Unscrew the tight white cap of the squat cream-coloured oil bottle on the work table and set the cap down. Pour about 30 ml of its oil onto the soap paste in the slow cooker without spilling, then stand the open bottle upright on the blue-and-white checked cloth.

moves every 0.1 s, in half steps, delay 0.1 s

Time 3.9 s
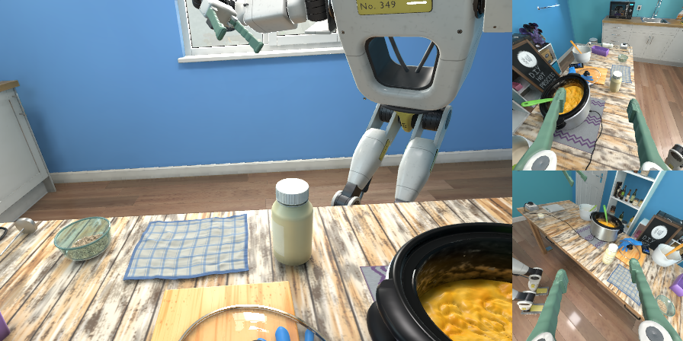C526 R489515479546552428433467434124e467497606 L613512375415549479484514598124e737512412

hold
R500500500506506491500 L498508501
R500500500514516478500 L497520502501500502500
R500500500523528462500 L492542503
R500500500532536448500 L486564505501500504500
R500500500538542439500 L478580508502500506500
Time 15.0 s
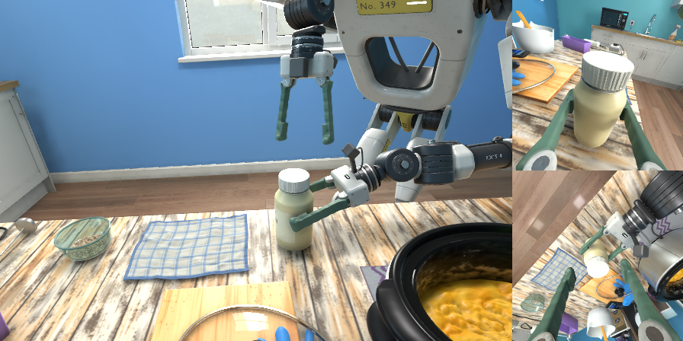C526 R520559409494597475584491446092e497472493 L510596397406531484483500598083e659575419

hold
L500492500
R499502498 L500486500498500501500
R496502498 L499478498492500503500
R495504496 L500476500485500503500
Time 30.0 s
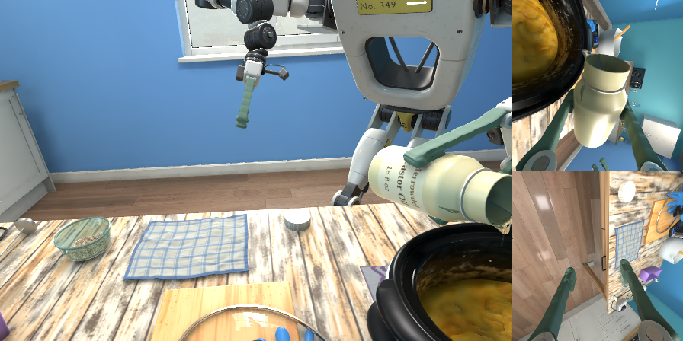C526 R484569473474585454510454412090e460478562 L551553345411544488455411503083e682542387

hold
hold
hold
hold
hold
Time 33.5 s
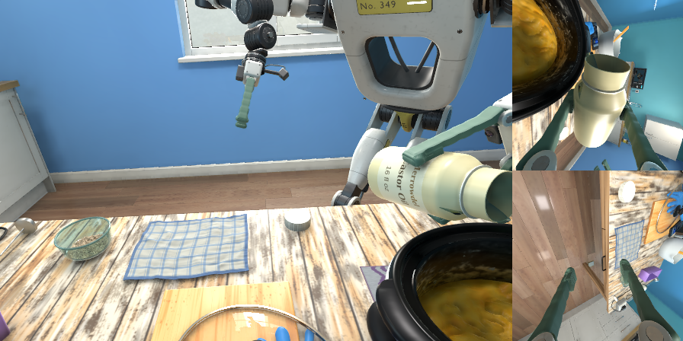C526 R484569473474585453510454412090e460478562 L551553345412545486453412507083e682542387

hold
hold
hold
hold
hold
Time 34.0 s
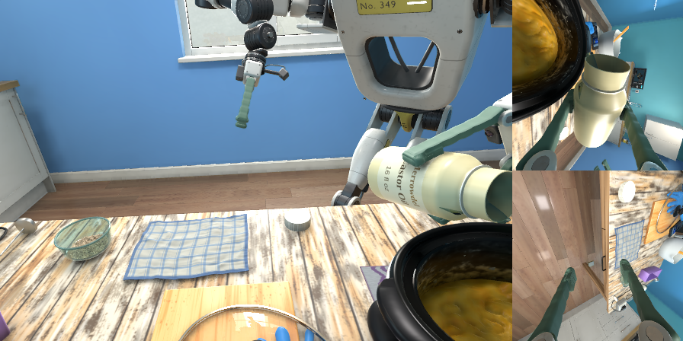C526 R484569473474585453510454412090e460478562 L551553345412545486453412507083e682542387

hold
hold
hold
hold
hold
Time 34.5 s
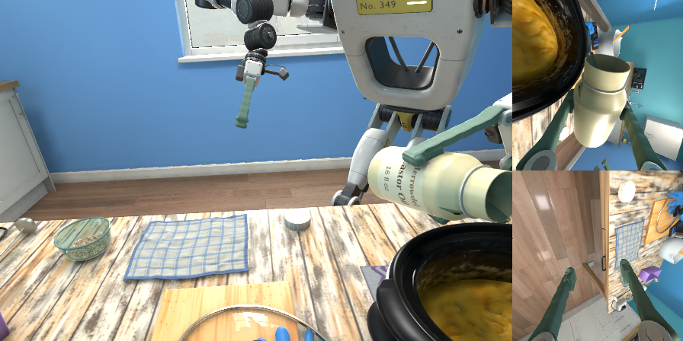C526 R484569473474585453510454412090e460478562 L551553345412545486453412507083e682542387

hold
hold
hold
hold
hold
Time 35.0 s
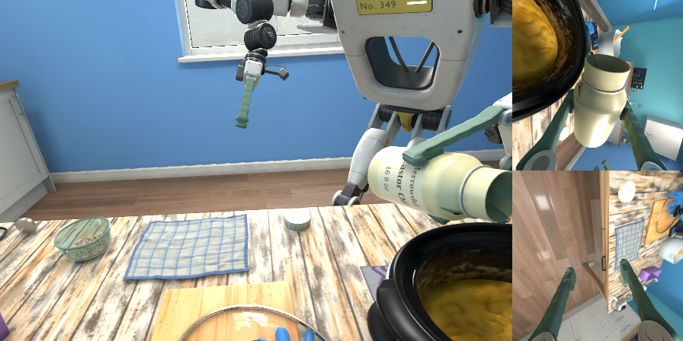C526 R484569473474585453510454412090e460478562 L551553345412545486453412507083e682542387

hold
hold
hold
hold
hold
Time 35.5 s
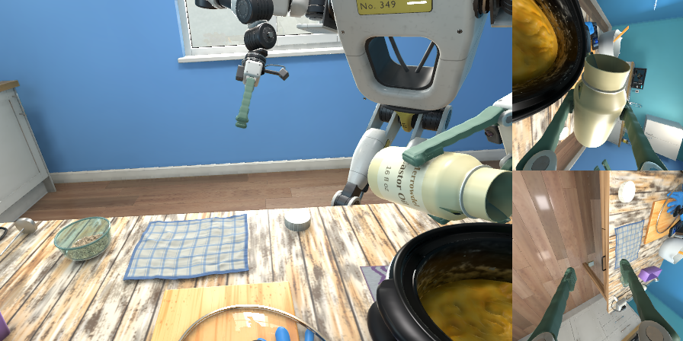C526 R484569473474585453510454412090e460478562 L551553345412545486453412507083e682542387

hold
hold
hold
hold
hold
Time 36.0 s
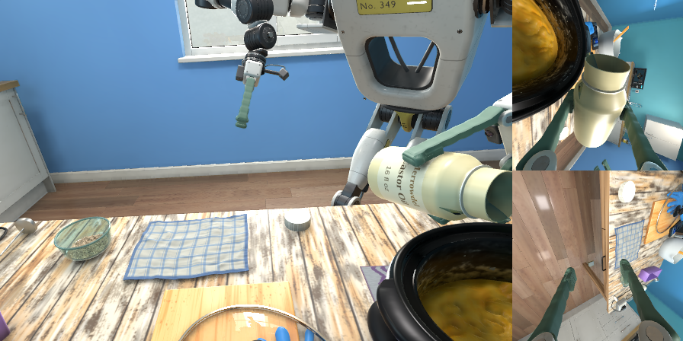C526 R484569473474585453510454412090e460478562 L551553345412545486453412507083e682542387

hold
hold
hold
hold
hold
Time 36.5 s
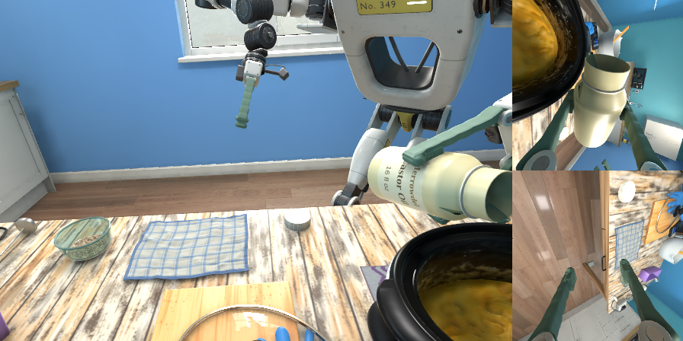C526 R484569473474585453510454412090e460478562 L551553345412545486453412507083e682542387

hold
hold
hold
hold
hold
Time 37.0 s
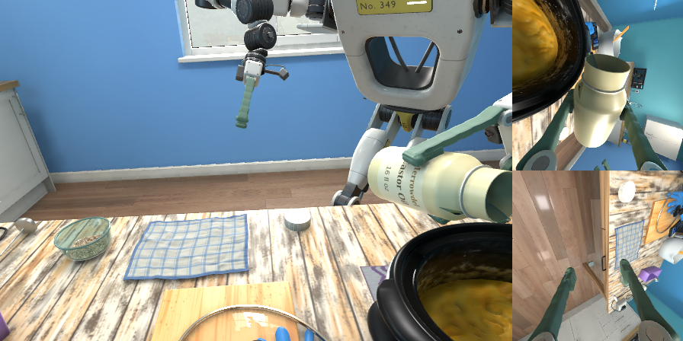C526 R484569473474585453510454412090e460478562 L551553345412545486453412507083e682542387

hold
hold
hold
hold
hold
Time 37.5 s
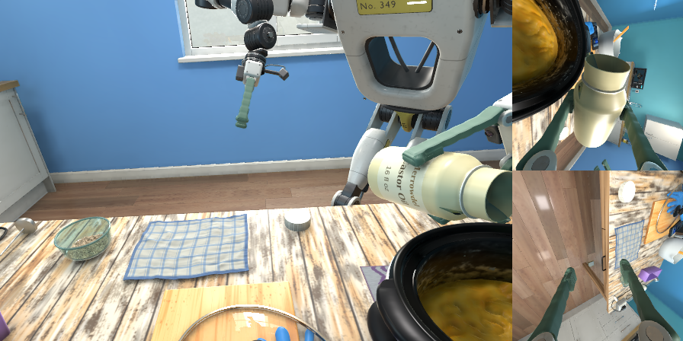C526 R484569473474585453510454412090e460478562 L551553345412545486453412507083e682542387

hold
hold
hold
hold
hold
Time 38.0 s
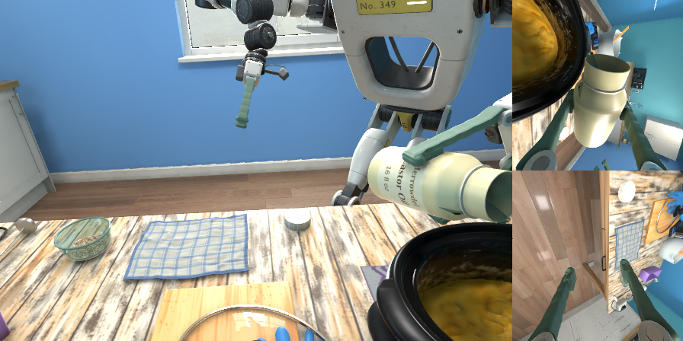C526 R484569473474585453510454412090e460478562 L551553345412545486453412507083e682542387

hold
hold
hold
hold
hold
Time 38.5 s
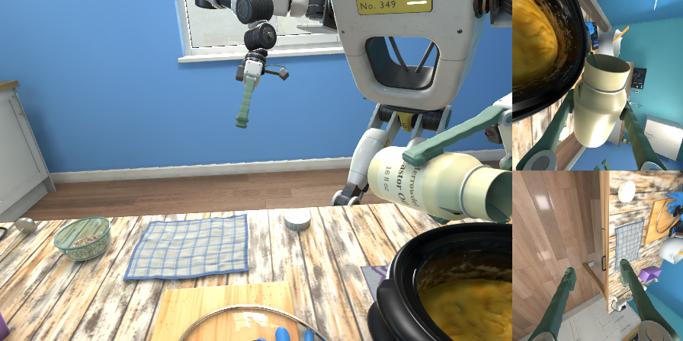C526 R484569473474585453510454412090e460478562 L551553345412545486453412507083e682542387

hold
hold
hold
hold
L501496502496500498500
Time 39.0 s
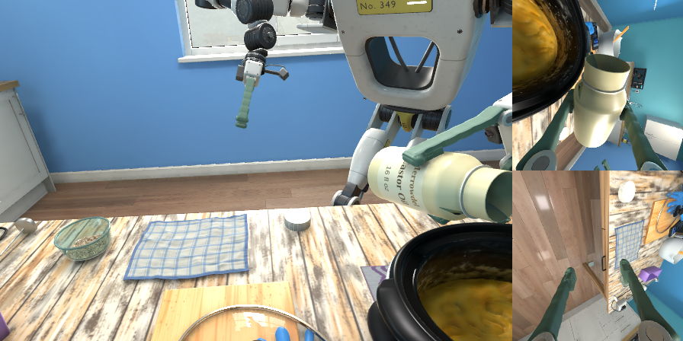C526 R484569473474585453510454412090e460478562 L551553345412545486453412507083e682542387

L501492502489500495500
L502486499483500493500
L499484498476502490500
L481484508472504491500
L460486520470506492500
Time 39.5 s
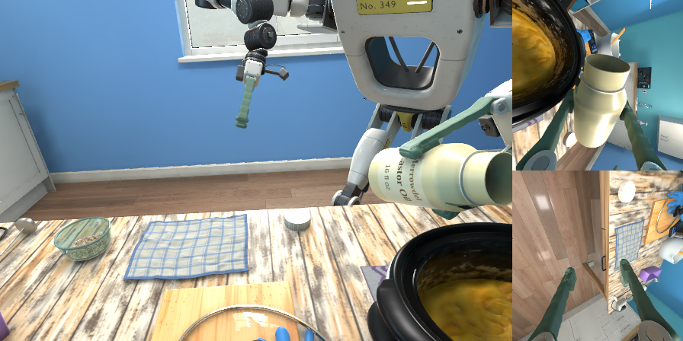C526 R484569473474585454510454412090e460478562 L551551344415548479448417521083e682540386

L433490534469508494500
L411492544469510497500
L405498549471512496500
L406500550471512496500
L406502550469512497500
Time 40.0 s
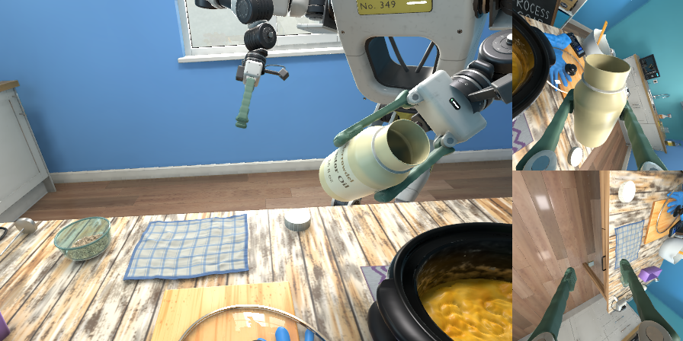C526 R484569473474585454510454412090e460478562 L530549355416546472447431549083e666543385

L406508550469514497500
L408514549471514496500
L408520549471512496500
L410526550471512496500
L410530550471512496500
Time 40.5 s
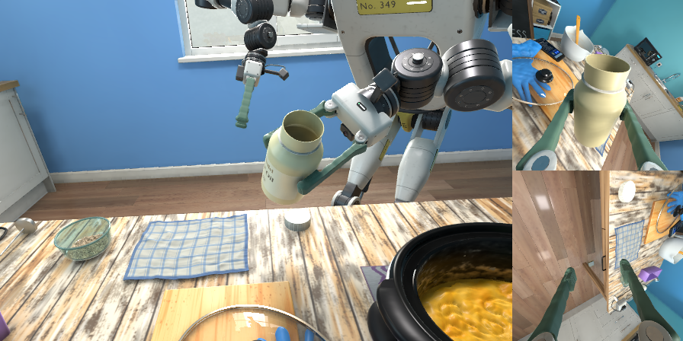C526 R484569473474585454510454412090e460478562 L504553368414541469451452573083e646547389

L412534549469514497500
L414540548469514497500
L416544544471512496500
L417548545471512496500
L417548545469512497500
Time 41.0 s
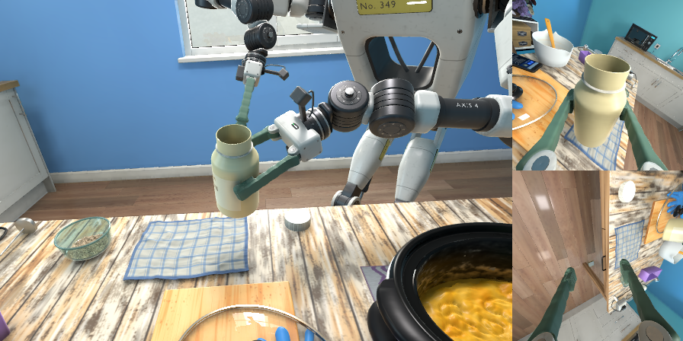C526 R484569473474585454510455411090e460478562 L479564380412535468459477589083e628548395

L419550544471512496500
L422554542476510497500
L428562540483508497500
L446576530491504497500
L466584521
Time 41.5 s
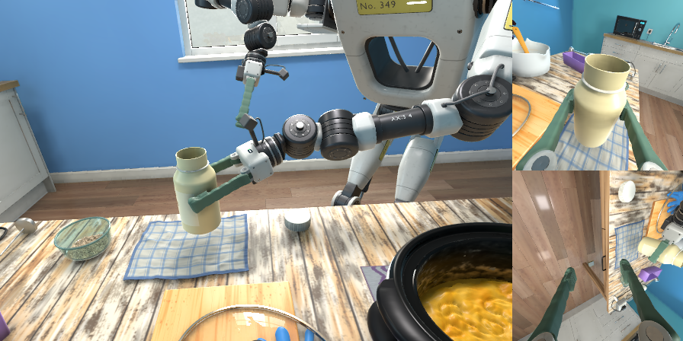C526 R484569473474585454510454412090e460478562 L458580392410531469468499595083e607546407

L485574510500500500500
L496554505
L501536502
L503522501
L501510502
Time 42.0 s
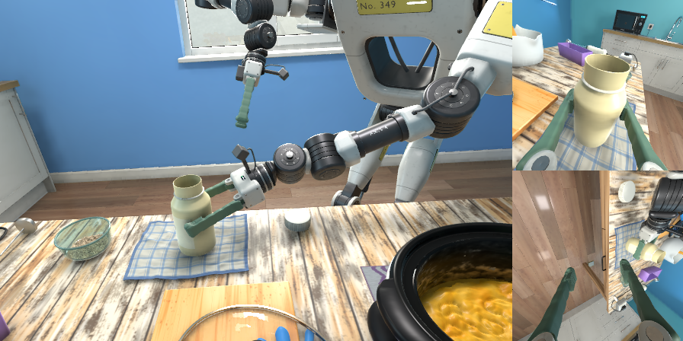C526 R484569473474585454510454412090e460478562 L455595394410530469468500595083e598549419

hold
hold
L502498499
hold
hold
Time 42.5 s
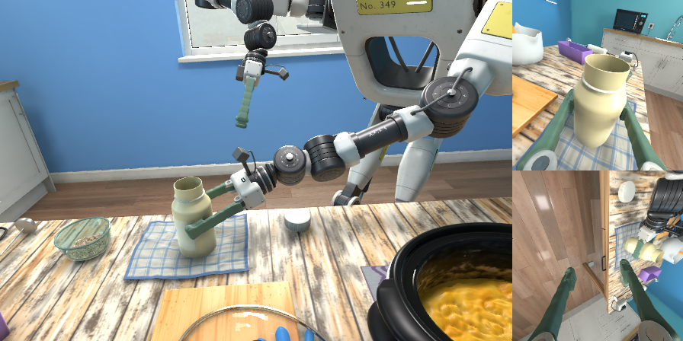C526 R484569473474585453510454412090e460478562 L455596394410531469468500595083e598549420

hold
hold
hold
hold
hold
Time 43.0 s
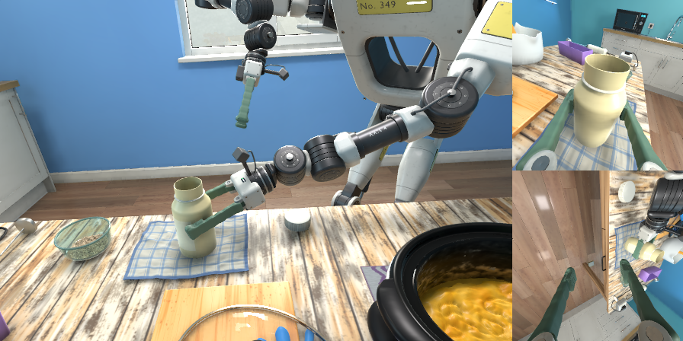C526 R484569473474585453510454412090e460478562 L455596394410531469468500595083e598549420

hold
hold
hold
hold
hold
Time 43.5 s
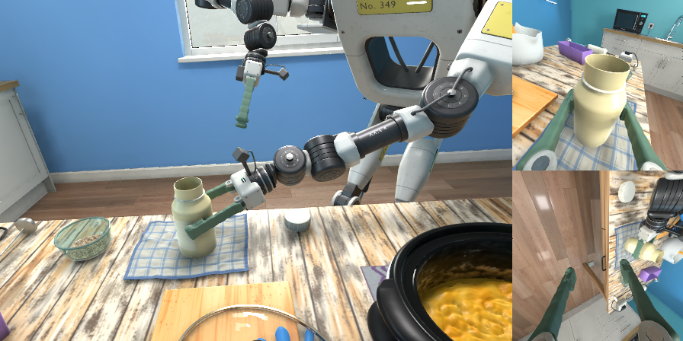C526 R484569473474585453510454412090e460478562 L455596394410531469468500595083e598549420

hold
hold
hold
hold
hold
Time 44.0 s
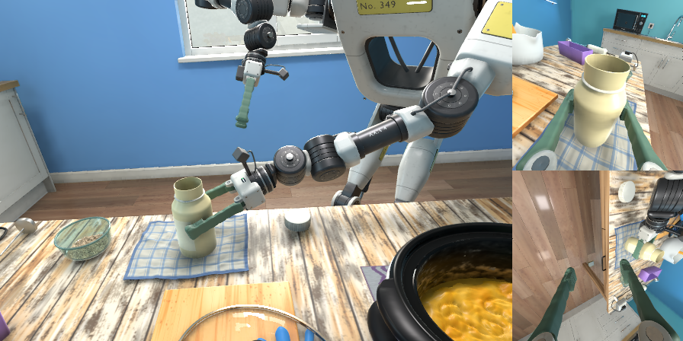C526 R484569473474585453510454412090e460478562 L455596394410531469468500595083e598549420

hold
hold
hold
hold
hold
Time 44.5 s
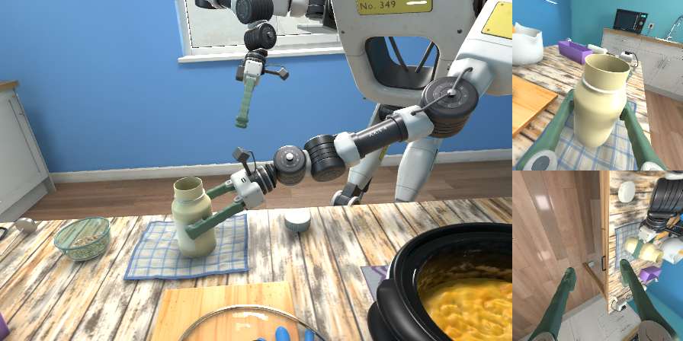C526 R484569473474585453510454412090e460478562 L455596394410531469468500595083e598549420

hold
L500500500500500500535
hold
hold
hold
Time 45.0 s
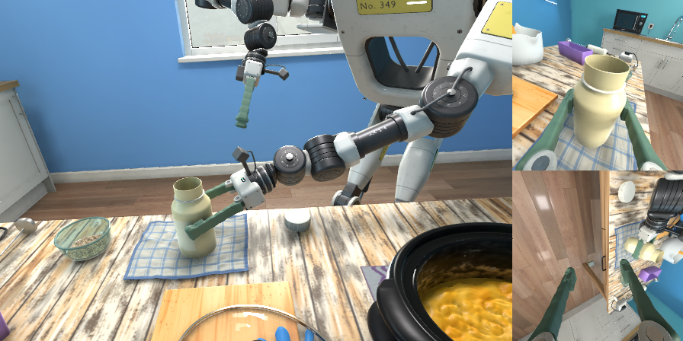C526 R484569473474585453510454412090e460478562 L455596394410530469468500595092e598549420

hold
hold
hold
L507498503
L516494506
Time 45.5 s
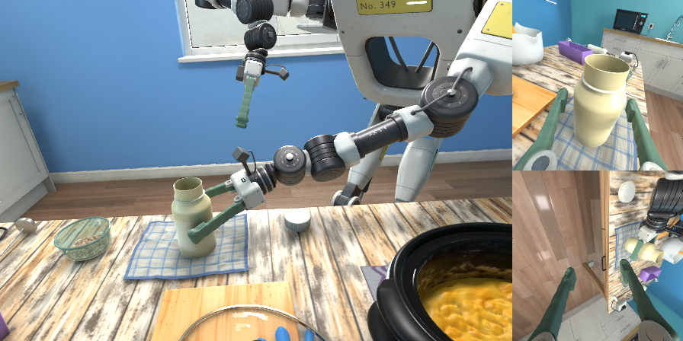C526 R484569473474585453510454412090e460478562 L455596394410531469468500595118e598549420

L537486511
L554476518
L568464521
L574454526e579520453
L569450525
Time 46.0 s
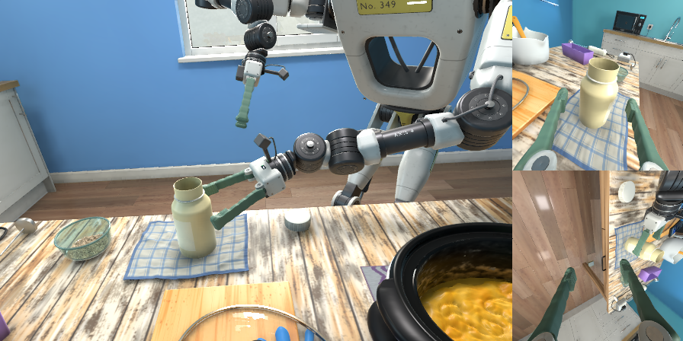C526 R484569473474585453510454412090e460478562 L468589398410531469467500594118e612553410

L558448521
L541456513
L525472507
L511484505
hold
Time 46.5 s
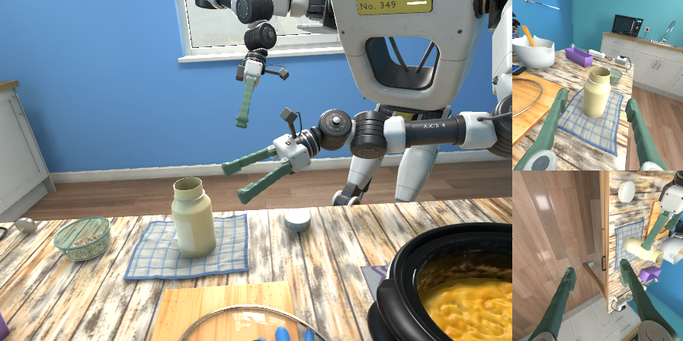C526 R484569473474585453510454412090e460478562 L481579402410531469467500595118e625554402

L500498500
hold
hold
hold
hold
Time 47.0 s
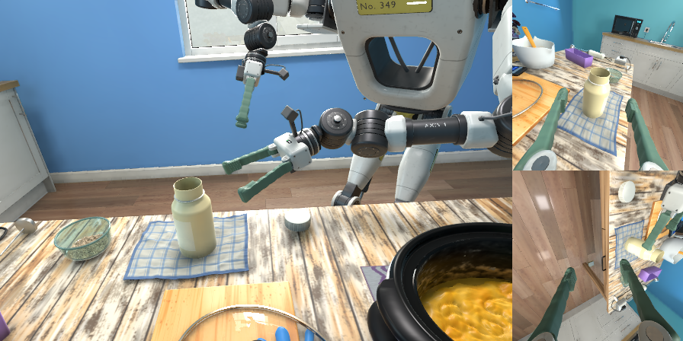C526 R484569473474585453510454412090e460478562 L481578402410531469468500595118e626554402

hold
hold
hold
hold
hold
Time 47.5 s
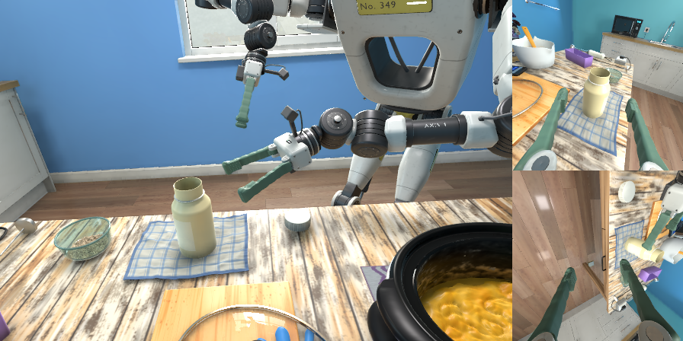C526 R484569473474585453510454412090e460478562 L481578402410531469468500595118e626554402

hold
hold
hold
hold
hold
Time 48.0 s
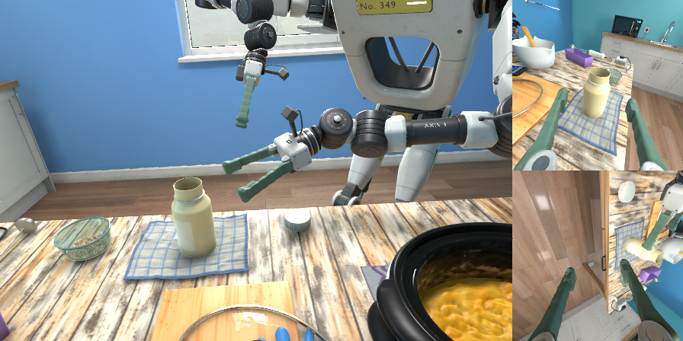C526 R484569473474585453510454412090e460478562 L481578402410531469468500595118e626554402

hold
hold
hold
hold
hold
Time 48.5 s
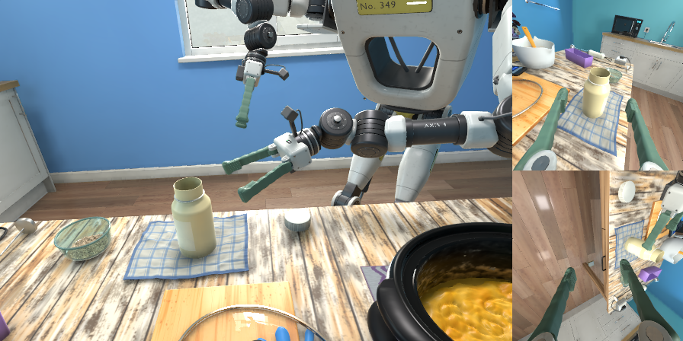C526 R484569473474585453510454412090e460478562 L481578402410531469468500595118e626554402

hold
hold
hold
hold
hold
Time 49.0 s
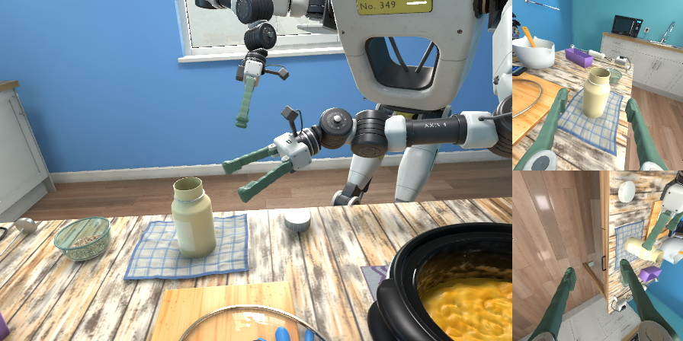C526 R484569473474585453510454412090e460478562 L481578402410531469468500595118e626554402

hold
hold
hold
hold
hold
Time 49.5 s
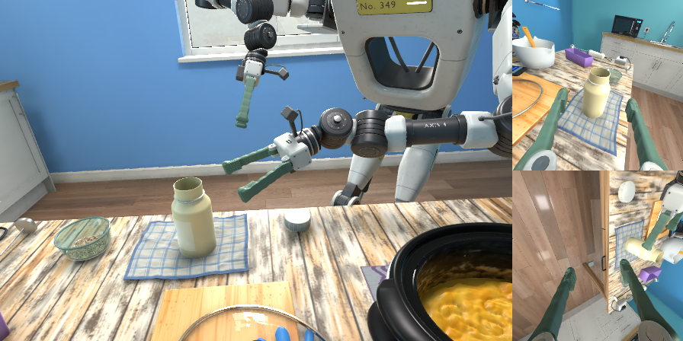C526 R484569473474585453510454412090e460478562 L481578402410531469468500595118e626554402

hold
hold
hold
hold
hold
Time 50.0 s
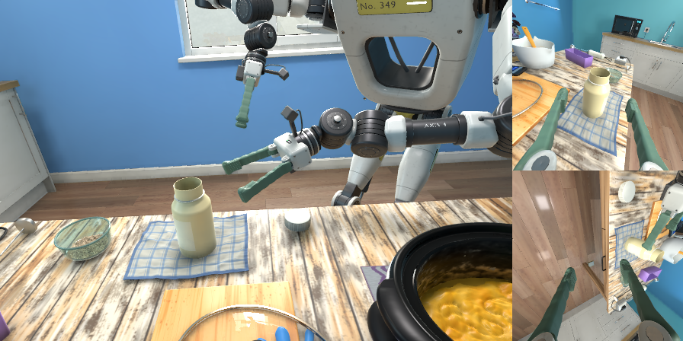C526 R484569473474585453510454412090e460478562 L481578402410531469468500595118e626554402

hold
hold
hold
hold
hold
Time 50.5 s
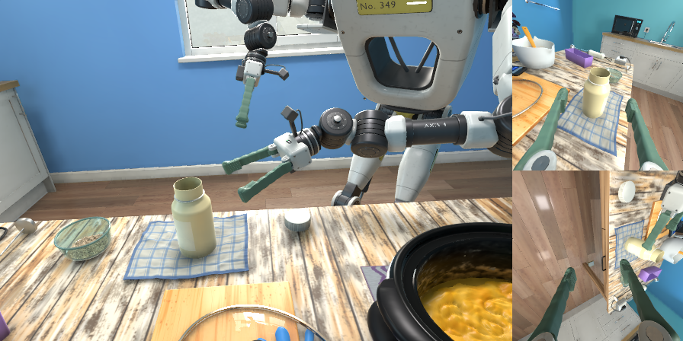C526 R484569473474585453510454412090e460478562 L481578402410531469468500595118e626554402

hold
hold
hold
hold
hold
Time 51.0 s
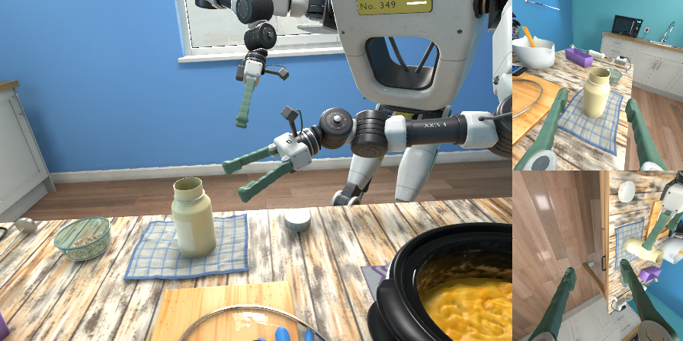C526 R484569473474585453510454412090e460478562 L481578402410531469468500595118e626554402

hold
hold
hold
hold
hold
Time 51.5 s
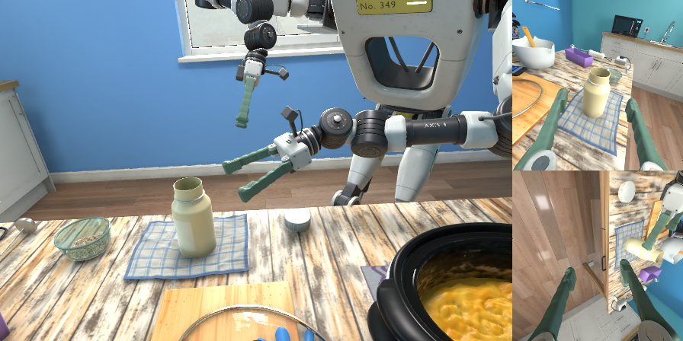C526 R484569473474585453510454412090e460478562 L481578402410531469468500595118e626554402

done
